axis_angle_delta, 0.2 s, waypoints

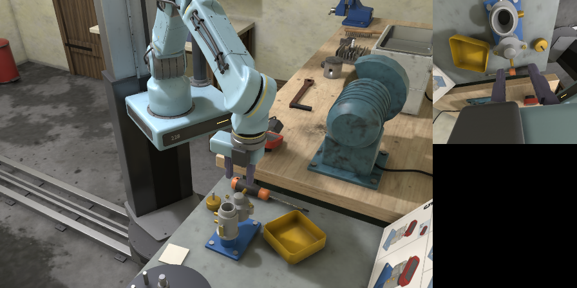R 656 -100 146, 1 0 -100, -87 -49 0, 36. Base. Camera 1163 -471 652, -72 42 -56, 52 85 -2

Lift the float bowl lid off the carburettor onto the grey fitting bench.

position: 0.5 -0.7 -1.1; rotation: 0.03 -0.40 0.91 0.1; gripper: 3.6
